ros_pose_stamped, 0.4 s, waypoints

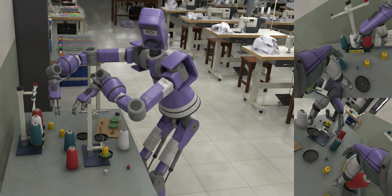R 611 -181 166, 1 -1 -100, 32 95 0, 88, tips 15 -4 124, 24 98 125, 6 98 125, -10 40 66. L 513 -53 194, 4 -19 -98, -97 -26 1, 93, tips 15 7 124, 24 -101 125, 7 -101 125, -10 -40 66. Base. Camera 1189 1596 985, -52 -77 -37, -84 53 6
right_pose: {position: {x: 0.6107, y: -0.1809, z: 0.1665}, orientation: {x: 0.164, y: 0.987, z: -0.002, w: 0.004}}
right_gripper: {position: 0.0877}
right_thumb: {thumb_x: 0.0153, thumb_y: -0.0043, thumb_z: 0.1241}
right_index: {index_x: 0.0239, index_y: 0.0985, index_z: 0.1251}
right_middle: {middle_x: 0.0058, middle_y: 0.0982, middle_z: 0.1249}
right_ring: {ring_x: -0.0104, ring_y: 0.0405, ring_z: 0.0658}
left_pose: {position: {x: 0.5132, y: -0.0532, z: 0.1939}, orientation: {x: 0.789, y: -0.607, z: 0.074, w: 0.063}}
left_gripper: {position: 0.0928}
left_thumb: {thumb_x: 0.0148, thumb_y: 0.0072, thumb_z: 0.1240}
left_index: {index_x: 0.0237, index_y: -0.1006, index_z: 0.1253}
left_middle: {middle_x: 0.0066, middle_y: -0.1007, middle_z: 0.1249}
left_ring: {ring_x: -0.0098, ring_y: -0.0404, ring_z: 0.0662}
base: {forward: 0.0000, left: 0.0000, turn_left: 0.000}

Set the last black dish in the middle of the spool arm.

right_pose: {position: {x: 0.6105, y: -0.1810, z: 0.1664}, orientation: {x: 0.164, y: 0.987, z: -0.002, w: 0.004}}
right_gripper: {position: 0.0879}
right_thumb: {thumb_x: 0.0152, thumb_y: -0.0050, thumb_z: 0.1241}
right_index: {index_x: 0.0239, index_y: 0.0987, index_z: 0.1251}
right_middle: {middle_x: 0.0058, middle_y: 0.0984, middle_z: 0.1249}
right_ring: {ring_x: -0.0104, ring_y: 0.0404, ring_z: 0.0659}
left_pose: {position: {x: 0.4839, y: -0.0748, z: 0.0667}, orientation: {x: 0.849, y: -0.528, z: 0.002, w: 0.001}}
left_gripper: {position: 0.0929}
left_thumb: {thumb_x: 0.0147, thumb_y: 0.0071, thumb_z: 0.1240}
left_middle: {middle_x: 0.0066, middle_y: -0.1003, middle_z: 0.1257}
left_ring: {ring_x: -0.0098, ring_y: -0.0404, ring_z: 0.0659}
base: {forward: 0.0001, left: 0.0001, turn_left: 0.000}
